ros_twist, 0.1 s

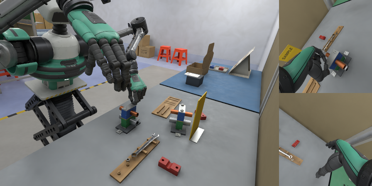R 632 -227 360, 0 0 -100, 100 0 0, 96, tips 15 -12 123, 21 106 124, 4 106 125, -13 107 122, -28 104 102. L 487 80 114, 0 1 -100, -89 45 1, 2, tips 17 -34 106, 20 -57 108, 7 -44 65, -10 -41 58, -22 -41 52. Base. Camera 889 -472 483, -51 76 -42, 81 58 6

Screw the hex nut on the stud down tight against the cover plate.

right_twist: {linear: {x: 0.000, y: 0.000, z: 0.000}, angular: {x: 0.00, y: 0.00, z: 0.00}}
right_gripper: {position: 0.096}
right_thumb: {thumb_x: 0.000, thumb_y: 0.000, thumb_z: 0.000}
right_index: {index_x: 0.000, index_y: 0.000, index_z: 0.000}
right_middle: {middle_x: 0.000, middle_y: 0.000, middle_z: 0.000}
right_ring: {ring_x: 0.000, ring_y: 0.000, ring_z: 0.000}
right_little: {little_x: 0.000, little_y: 0.000, little_z: 0.000}
left_twist: {linear: {x: 0.003, y: -0.004, z: -0.008}, angular: {x: 0.00, y: -0.02, z: -1.28}}
left_gripper: {position: 0.000}
left_thumb: {thumb_x: 0.000, thumb_y: 0.000, thumb_z: 0.000}
left_index: {index_x: 0.000, index_y: 0.000, index_z: 0.000}
left_middle: {middle_x: 0.000, middle_y: -0.003, middle_z: -0.012}
left_ring: {ring_x: -0.010, ring_y: -0.010, ring_z: -0.020}
left_little: {little_x: -0.004, little_y: -0.004, little_z: -0.014}
cmd_vel: {linear: {x: 0.000, y: 0.000}, angular: {z: 0.00}}
